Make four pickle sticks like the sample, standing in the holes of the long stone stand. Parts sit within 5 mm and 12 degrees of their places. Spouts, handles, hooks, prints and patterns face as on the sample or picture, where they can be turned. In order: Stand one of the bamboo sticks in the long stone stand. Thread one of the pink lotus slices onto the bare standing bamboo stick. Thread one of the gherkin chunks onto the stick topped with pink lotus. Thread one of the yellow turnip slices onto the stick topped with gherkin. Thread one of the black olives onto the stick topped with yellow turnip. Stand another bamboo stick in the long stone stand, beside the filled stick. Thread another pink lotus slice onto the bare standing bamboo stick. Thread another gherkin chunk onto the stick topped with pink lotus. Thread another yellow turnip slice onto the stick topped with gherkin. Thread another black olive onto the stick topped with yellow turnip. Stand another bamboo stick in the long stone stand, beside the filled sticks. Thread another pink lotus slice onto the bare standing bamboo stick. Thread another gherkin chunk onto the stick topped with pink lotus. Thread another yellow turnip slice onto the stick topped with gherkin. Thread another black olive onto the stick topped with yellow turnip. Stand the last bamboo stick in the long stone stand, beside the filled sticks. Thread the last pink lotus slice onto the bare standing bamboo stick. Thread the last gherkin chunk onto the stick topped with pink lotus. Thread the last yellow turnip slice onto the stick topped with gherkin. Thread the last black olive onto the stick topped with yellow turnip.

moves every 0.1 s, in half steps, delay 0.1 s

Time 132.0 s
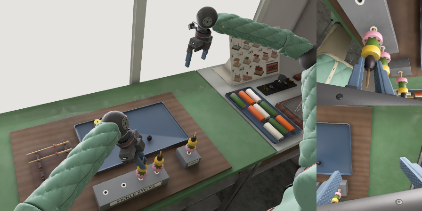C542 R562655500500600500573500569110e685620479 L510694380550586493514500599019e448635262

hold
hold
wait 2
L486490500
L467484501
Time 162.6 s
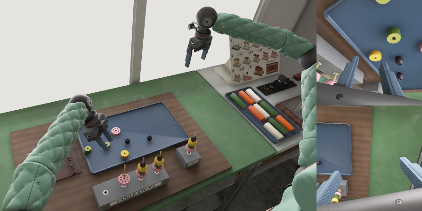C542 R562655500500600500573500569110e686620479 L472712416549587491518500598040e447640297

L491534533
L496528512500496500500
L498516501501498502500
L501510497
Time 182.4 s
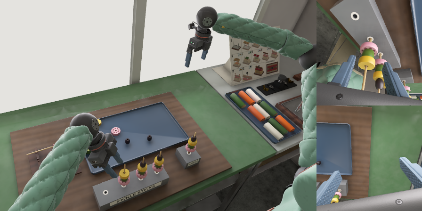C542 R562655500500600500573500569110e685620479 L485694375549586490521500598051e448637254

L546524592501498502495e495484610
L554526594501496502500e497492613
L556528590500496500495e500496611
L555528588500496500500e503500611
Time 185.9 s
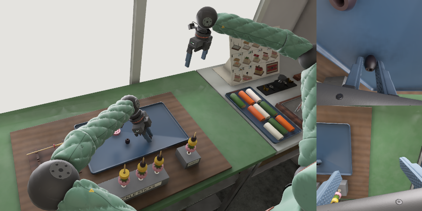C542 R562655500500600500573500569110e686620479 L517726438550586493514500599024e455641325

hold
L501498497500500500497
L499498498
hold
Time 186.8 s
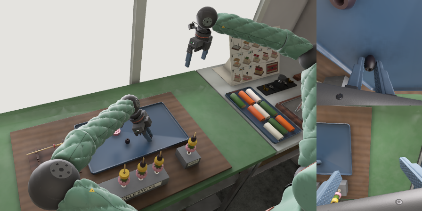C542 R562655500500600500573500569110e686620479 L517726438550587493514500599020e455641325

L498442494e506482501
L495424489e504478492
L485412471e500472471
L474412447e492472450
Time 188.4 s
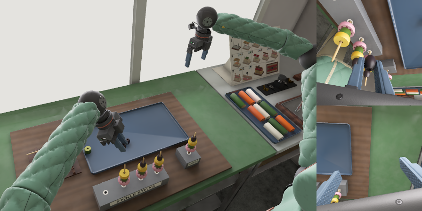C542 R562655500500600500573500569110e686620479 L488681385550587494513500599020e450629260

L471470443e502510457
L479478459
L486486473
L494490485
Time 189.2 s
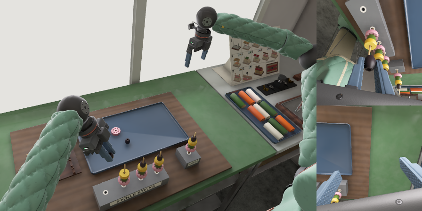C542 R562655500500600500573500569110e685620479 L481675373550587493514500599020e451632250

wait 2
L503498501
hold
L503498501
hold
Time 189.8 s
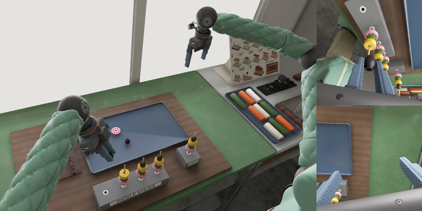C542 R562655500500600500573500569110e685620479 L481676373550587493514500599020e451631250

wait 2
L517498496
L534498494
L550500492
L553500493
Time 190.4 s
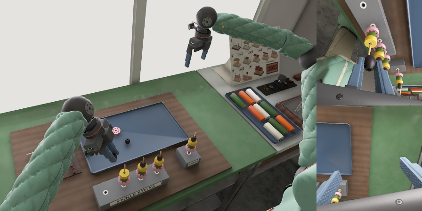C542 R562655500500600500573500569110e685620479 L485676373550587493514500599020e451631250

L544504494e501494512
L531508496e499496513
L517514496e496502512
L508518497
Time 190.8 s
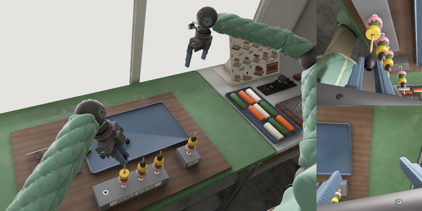C542 R562655500500600500573500569110e685620479 L494678372549587493514500599020e451631250

L503520498
L502520499
L502526499
L501534497
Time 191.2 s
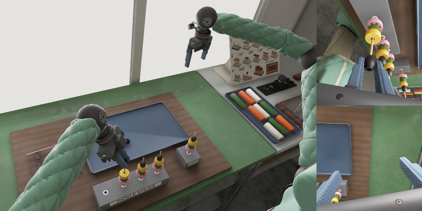C542 R562655500500600500573500569110e685620479 L494682372550587493514500599020e451632250

L501546497
L501550497e492516513
L501544497e495512513
L502534496e495510513
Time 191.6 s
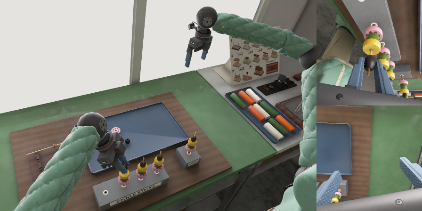C542 R562655500500600500573500569110e685620479 L494691372550586493514500599020e449635250

L502520496
L502506499
hold
hold
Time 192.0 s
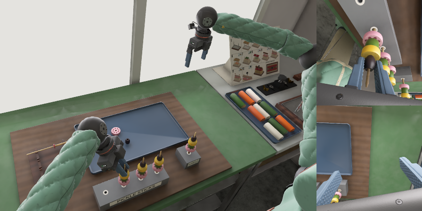C542 R562655500500600500573500569110e685620479 L494694372550586493514500599020e449636250

L502500499500500500516
L502498499
hold
hold
hold
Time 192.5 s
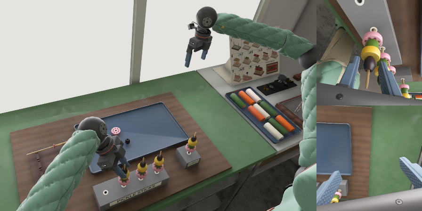C542 R562655500500600500573500569110e685620479 L494695372550586493514500599036e449636250

hold
hold
L486490500
L468484502
L447476507503502501500
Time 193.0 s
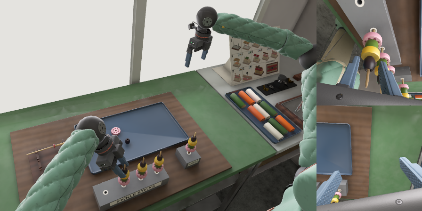C542 R562655500500600500573500569110e685620479 L492693372550586493514500599036e449636250

L435476510506506501497
L434484513511516502500e496502522
L444496516517526503500
L453504520521532505497
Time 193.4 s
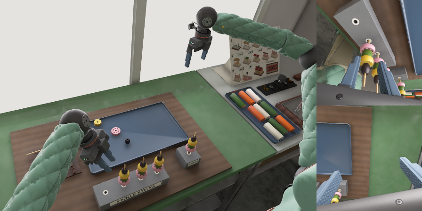C542 R562655500500600500573500569110e685620479 L477690375548587494524493597033e448637251

L460510520522532507500
L462510519522532507497
L464510517522532504500
L463510520522534504497e491516526
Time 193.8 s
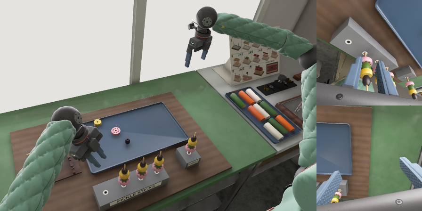C542 R562655500500600500573500569110e685620479 L469693380544590497546480586027e447641254

L463512520522534504500e492512527
L463510520522534504497
L465510519521532505500
L465510519521532505497
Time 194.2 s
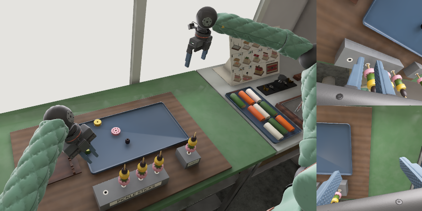C542 R562655500500600500573500569110e686620479 L461695384542591501566469569021e446644256

L462510519522532504500
L464510517522532504500
L464510517523532506500e494514523
L465508519523532506500
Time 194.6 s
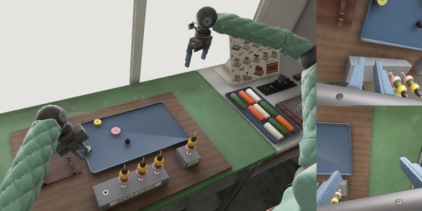C542 R562655500500600500573500569110e686620479 L453698388540592506580462547018e444648258

L464506522522532504500
L464508522521532505500
L463510520521532505500
L462510519522534504500
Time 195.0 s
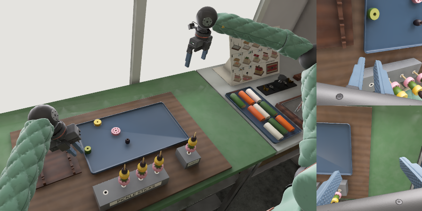C542 R562655500500600500573500569110e686620479 L445700393539592511589460520018e443651261

L465510519522532504500
L465508519522532504500e495516528
L466508518522532504500
L465508519522532504500
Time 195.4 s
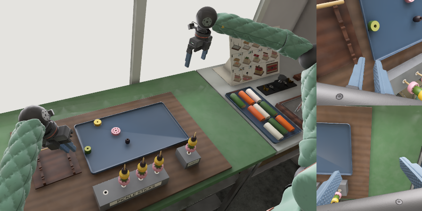C542 R562655500500600500573500569110e686620479 L437703397540590516592461493018e443655264

L466510521522532504500
L466510521521532505500
L465508519522532507500
L465508519523532506500
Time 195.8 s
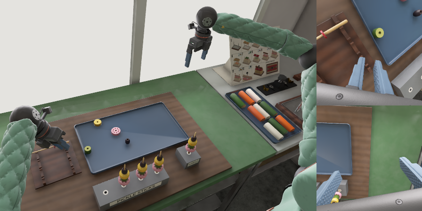C542 R562655500500600500573500569110e686620479 L430705402541589520588467466018e441659268

L466508518522532504500e496522537
L465508519522534504500e496520544
L466508521522532504500
L466510521522532504500
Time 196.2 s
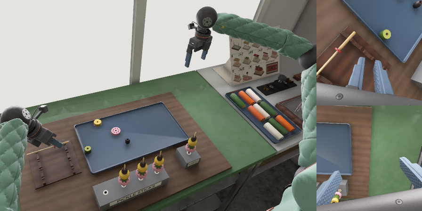C542 R562655500500600500573500569110e686620479 L423707405544587524579475444018e441662271

L465508519522532504500
L466510518521532505500
L466512518521532505500
L466522518522532504500e499526556
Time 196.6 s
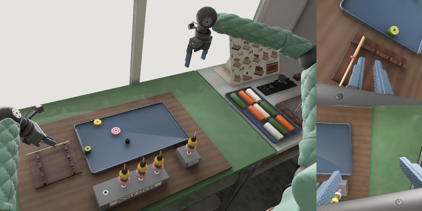C542 R562655500500600500573500569110e686620479 L415710410547584526564487425018e440667277

L470528516521530505500
L479532512515522504500
L489528505508510502500
L498522501503504501500
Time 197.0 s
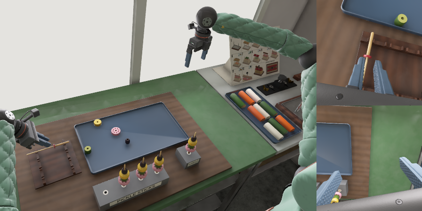C542 R562655500500600500573500569110e686620479 L410716413550582527550499413018e440672283

L502512499
hold
L502498499
hold
hold
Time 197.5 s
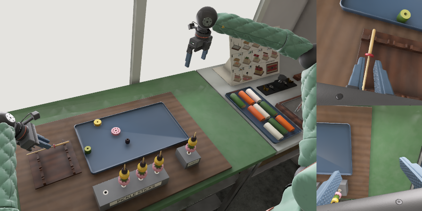C542 R562655500500600500573500569110e686620479 L409719413550582528549499413018e440674284

L502510499
L502524499500500500494
L502528499
L502524499500500500496
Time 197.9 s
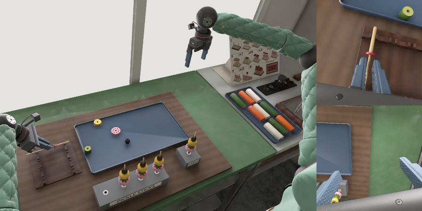C542 R562655500500600500573500569110e686620479 L409722413550582527549499413012e440675284

L502512499
L503502498501500502497
hold
L502496499
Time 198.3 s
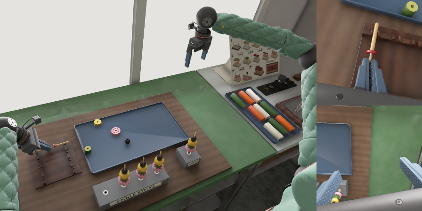C542 R562655500500600500573500569110e686620479 L409725413550582528549500413003e440677284

hold
hold
hold
hold
hold
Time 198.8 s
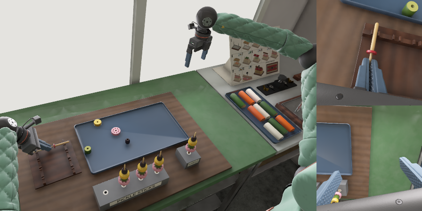C542 R562655500500600500573500569110e686620479 L409725413550582528549500413003e440677284

hold
hold
Re481502503 L503494498e502500521
Le502500518
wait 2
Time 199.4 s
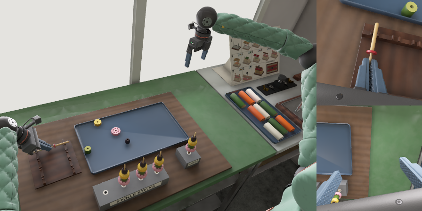C542 R562655500500600500573500569110e686620479 L410725413550582528549500413003e440676284

L502498499
L502488499
L502472499
L505450497497498499500
L510432490493494500500e501474516
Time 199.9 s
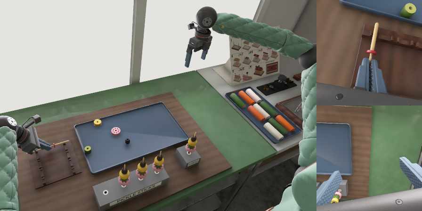C542 R562655500500600500573500569110e686620479 L409722413550582528549500413003e440674284

L519430482486486500500e502462506
L527444472478480500500
L532464466471476500500
L534474465470476501500
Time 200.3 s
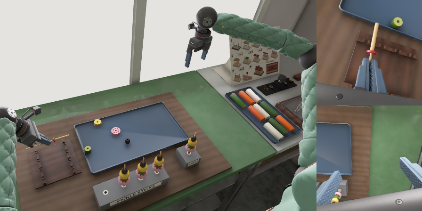C542 R562655500500600500573500569110e686620479 L413710409547585523558490419003e441666279

L536484464468476500500
L536486464470474499500e502478499
L536488464471474500500e502478499
L536486464470474501500e503478501
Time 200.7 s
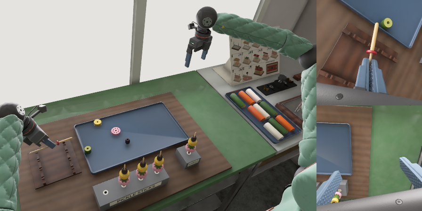C542 R562655500500600500573500569110e686620479 L420707402544589512572474435003e441661275

L537488465470474501500e503480505
L537486465471476500500
L537488465470476499500
L534486465470474499500
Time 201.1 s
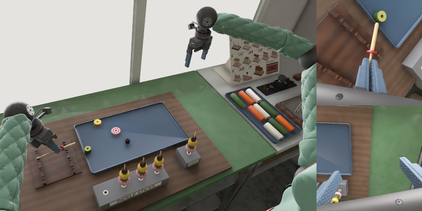C542 R562655500500600500573500569110e686620479 L427705395542591503581464453003e442657272

L536486464470474501500
L537486463470474501500e503480508
L539486464470476501500
L537484465470474499500
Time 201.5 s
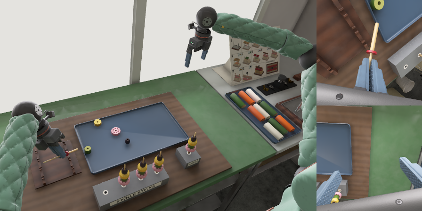C542 R562655500500600500573500569110e686620479 L434703388542590491588457478003e442653270

L537486465470474499500
L537486465470476499500
L539486464470476501500e503484508
L539484464470474501500e503482505
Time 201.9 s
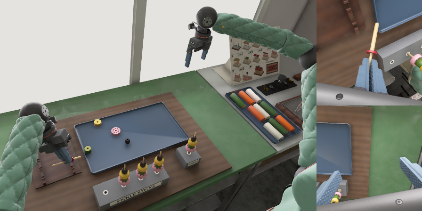C542 R562655500500600500573500569110e686620479 L441701381545587479589455504003e443650268

L539484464470474501500e503484505
L537484465471476500500e502490506
L540484466470474499500e502490503
L540484466470474499500
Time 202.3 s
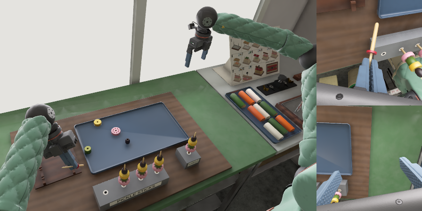C542 R562655500500600500573500569110e686620479 L448698374548582470587460529003e444646265

L539484464470474501500
L537484465471474500500
L538484467471474500500
L540484466470474499500e503490501
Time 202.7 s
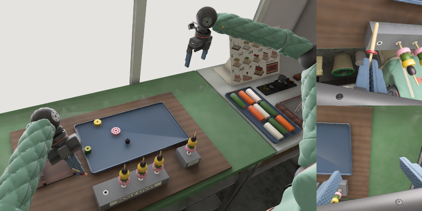C542 R562655500500600500573500569110e686620479 L456696367554575463579469552003e445644262

L541484468468476500500e504484499
L538482467468474500500
L539484469470474501500
L538484467471474500500
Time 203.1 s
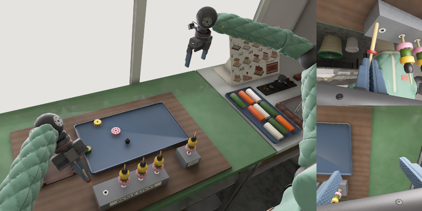C542 R562655500500600500573500569110e686620479 L464693360562566458568483571003e446641258

L536490471473478499500
L528498477478482500500
L520504484486488500500
L512508492493492500500
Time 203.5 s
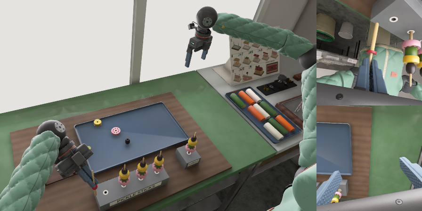C542 R562655500500600500573500569110e686620479 L471691355568559456555497583003e447641254

L505506497
hold
hold
hold
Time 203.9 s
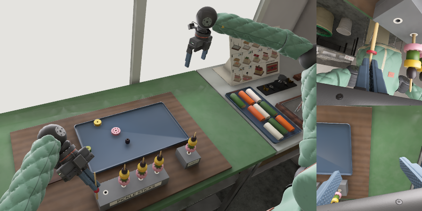C542 R562655500500600500573500569110e686620479 L472693354570557457552500585003e447641252

L510498510e497492528
L516498523
L522500536
L523502538
L520504530
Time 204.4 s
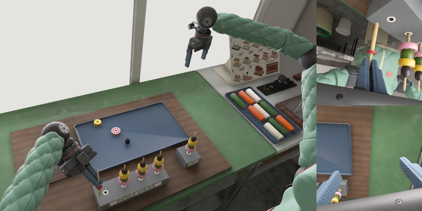C542 R562655500500600500573500569110e686620479 L474693358570557457553500585003e447640257

L515506519
L508508509
L504510502
L502512499
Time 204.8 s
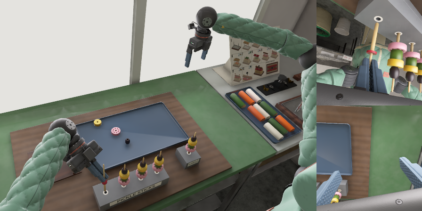C542 R562655500500600500573500569110e686620479 L477695363570557457553500585003e446640261

L502514499e497502521
L502514499
L502512499
L502510499
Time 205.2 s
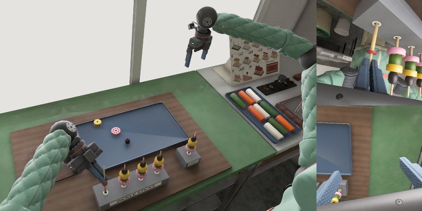C542 R562655500500600500573500569110e686620479 L477698363570557457553500585003e446640262

hold
hold
hold
L503504498
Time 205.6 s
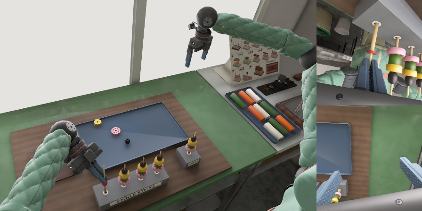C542 R562655500500600500573500569110e685620479 L477698363570556456553500585003e446640263

L502498496
L502494496
L504494495
L505496497
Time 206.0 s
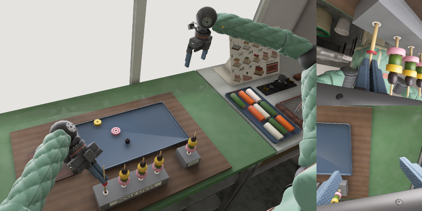C542 R562655500500600500573500569110e685620479 L477698363570557457553500585003e446640262

L503502498
L502506499
L502508499
L502506499
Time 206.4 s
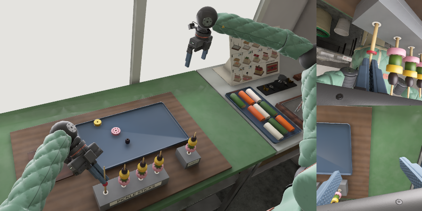C542 R562655500500600500573500569110e686620479 L477698363570557457553500585003e446641262

hold
hold
hold
L501506497
L501514497
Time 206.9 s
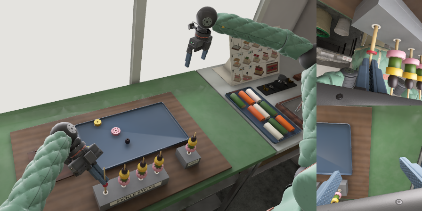C542 R562655500500600500573500569110e686620479 L477700363570557457553500585003e446641262

L502520499
L502522499
L502520499
L502516499500500500517e497504521
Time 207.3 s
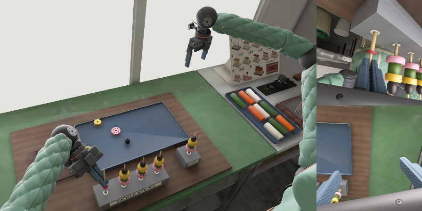C542 R562655500500600500573500569110e686620479 L477704363570557457553500585003e445643263

L502508499
hold
hold
L502496499501500502505
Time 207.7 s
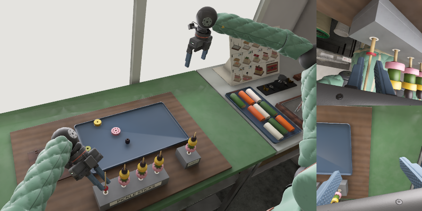C542 R562655500500600500573500569110e686620479 L477706363570557457553500585020e445643263

hold
hold
hold
hold
